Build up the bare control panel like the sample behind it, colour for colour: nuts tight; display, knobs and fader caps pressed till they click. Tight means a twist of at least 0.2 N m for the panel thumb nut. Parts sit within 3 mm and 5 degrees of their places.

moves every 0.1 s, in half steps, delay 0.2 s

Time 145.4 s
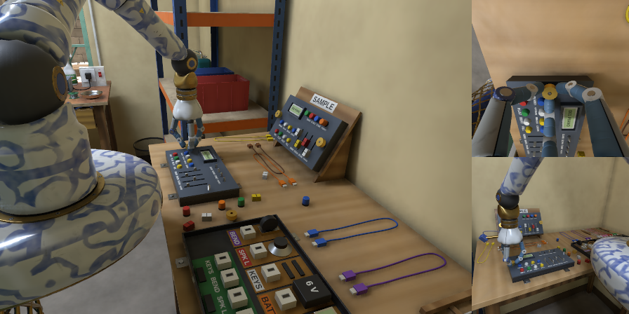C526 R465594474500600500599500489022t500480645i516510645m483508645e423478429

R499514498500436500500
R500512500500464500500
R500504500t500498502i503502502m497503502
R500496500t500500501i497498499m503499500
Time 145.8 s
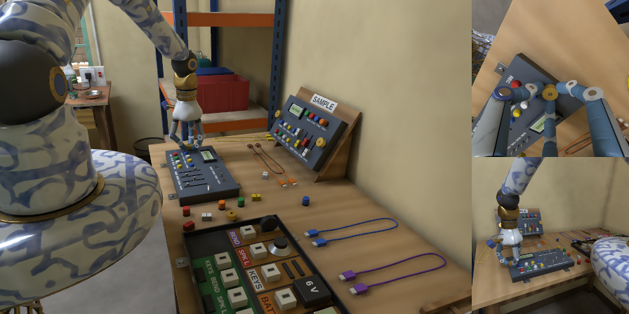C526 R465596474500600500586500551022t500480644i517509645m484509644e429477428

R500492500t500509496i485492492m514492493
Rt500520490i474485483m525485483
R499496498t500518491i477487485m523486484
Rt500519490i475486483m524485483
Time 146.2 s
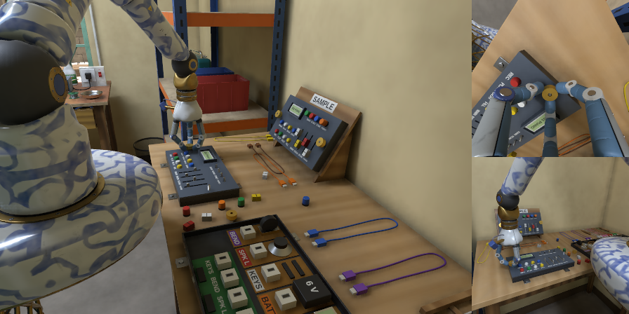C526 R465595475500600500583500556020t500481645i515509645m485509645e429476428

hold
Ri476485483
hold
R499494498500504500500
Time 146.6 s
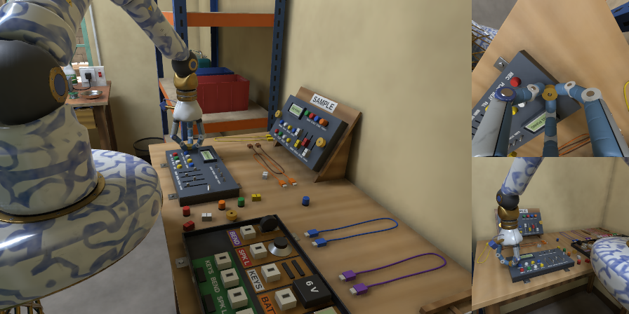C526 R465595475500600500583500556017t500482645i514508644m487509644e429476428

R499494498500522500500
R500494500500540500500
R500494500500550500500
R500494500500552500500
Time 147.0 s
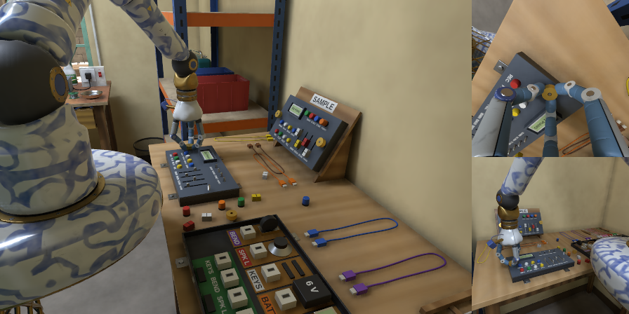C526 R465595475500600500589500546017t500482645i514508644m487509644e429476428

R500494500500550500500e480506505
R500496500500550500500
R500496500500550500500
R500494500502550499500m522484483
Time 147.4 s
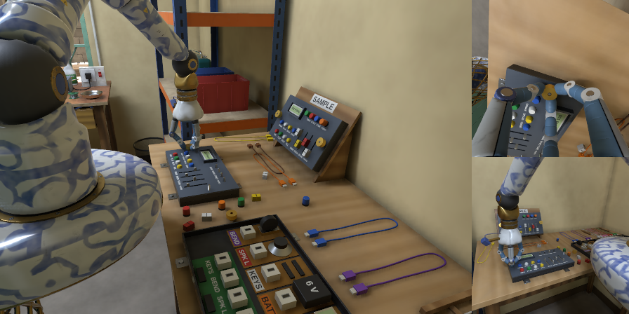C526 R465595474500600499600500509017t500482645i514508644m487509644e425478429

R500496500502550499500
R500496500500552500500
R500494500500552500500e480512505
R501494502500550500500
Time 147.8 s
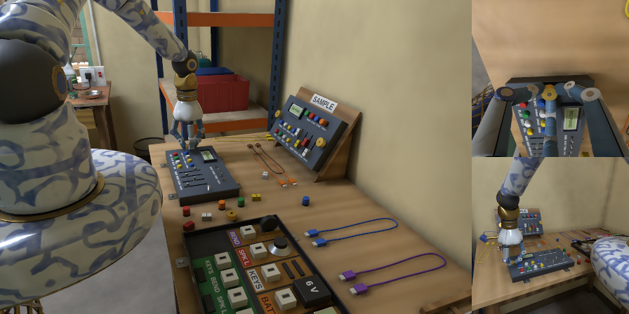C526 R465595474500600500596500471017t500482645i514508644m487509644e422480430

R501494502500550500500
R501496502500548500500
R501494502502530499500m522482483
hold
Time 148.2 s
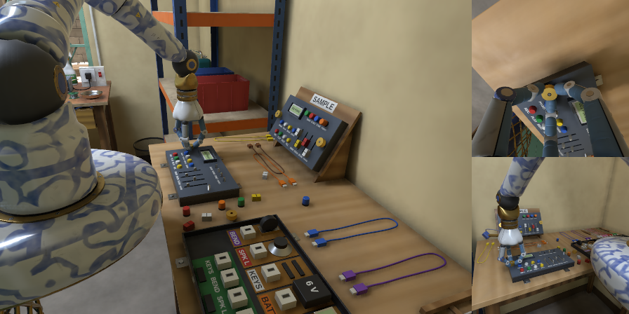C526 R465595474500600499578500437017t500482645i514507644m487509644e419482431

hold
R500500500500500500500
hold
hold
hold
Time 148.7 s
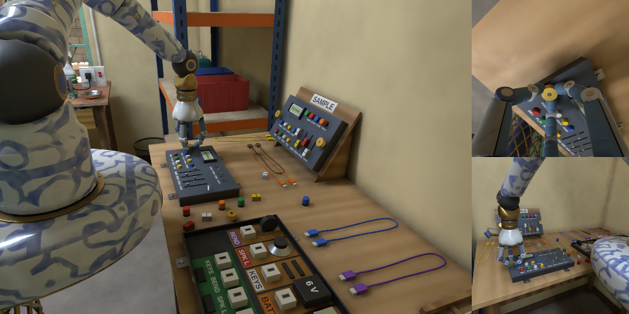C526 R465595474500600500572500430017t500482645i514507644m487509644e418483431

R500500500m521481483
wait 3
R500498500500494500500i477487485m521483484
R501496502500460500500t500509496i488493494m510491494
R501494502500426500500t500499500i500499500m501500500
R501492502500410500500i501499500m500501500
R500490500500406500500t500499499i503498499m501503499
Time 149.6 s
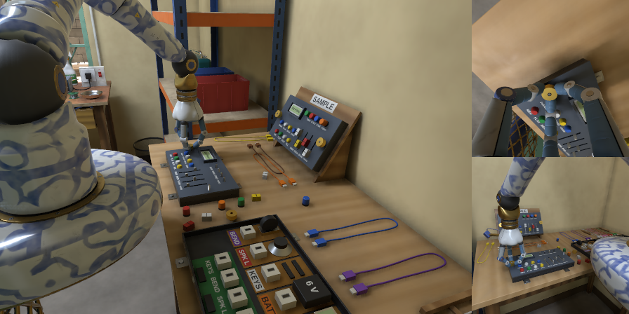C526 R465595474500600500580500440017t500482645i514508645m486508645e419482431

R500494500500400500500t500500499i501498499m501501499e525482491
R500498500500398500500
R500508500500410500500m502500499
R499514498500432500500
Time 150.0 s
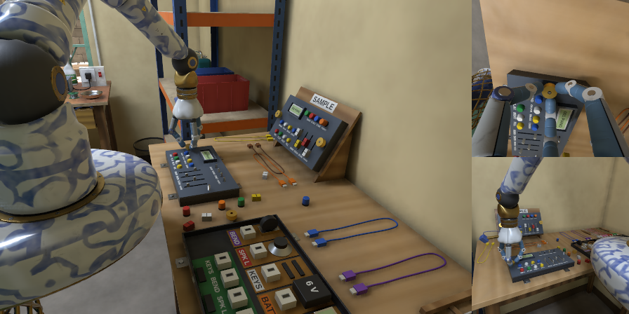C526 R465594475500600500600500507022t500479645i516508645m484510645e425478429

R499512498500464500500
R499504498500488500500t500499501i498500500m501498500
R500496500t500507498i489494495m510493495
R500492500t500511496i484491492m515490492
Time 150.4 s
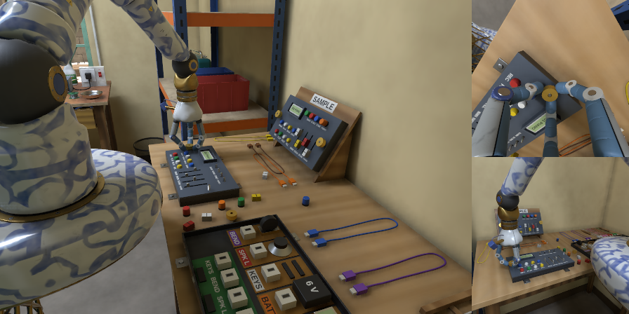C526 R465596474500600500584500555022t500479644i516509645m485510645e430477428

Rt500512495i484491491m516490491
R499494498t500513494i481490489m518489489
Rt500515492i479489486m521488486
Rt500517491i476487484m523487484
Rt500518490i475487482m524486482
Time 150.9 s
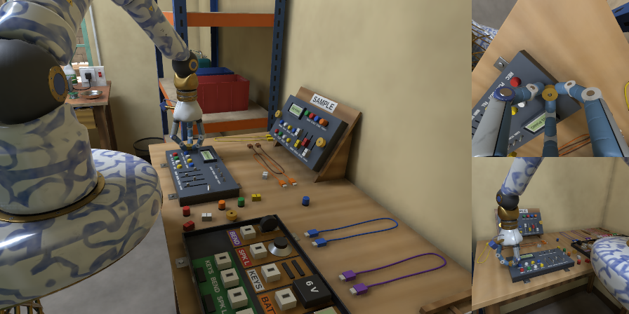C526 R465596474500600500583500556018t500481644i515508645m487508644e430476428

hold
R500494500500504500500
R500494500500524500500m524486483
R500494500500544500500
R500494500500552500500
R500494500502554499500e477506504
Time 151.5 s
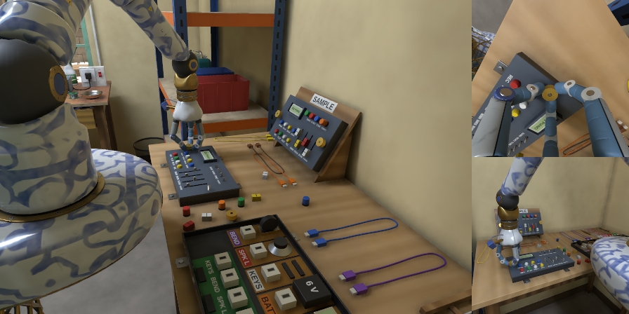C526 R465596474500600499589500545018t500481644i515507644m487509644e429477428

R500496500502554499500i473492483m522483483
R501496497500554500500
R502494499500554500500i472496484m519479483
R502494499500554500500i471497483
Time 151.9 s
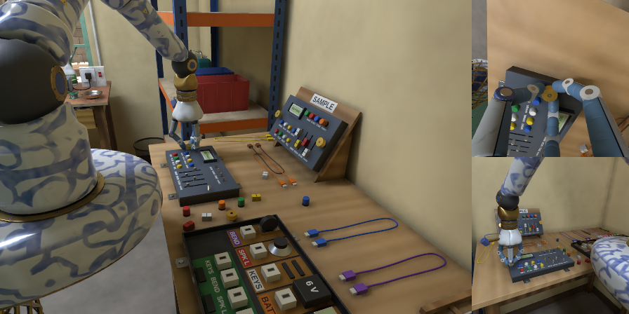C526 R465596475500600500600500506017t500482644i516502644m490512644e425478429

R502494499500554500500i470498483m518477483
R502496499500552500500
R502496499500540500500i470499483m517476483
R500494500500526500500e485506500
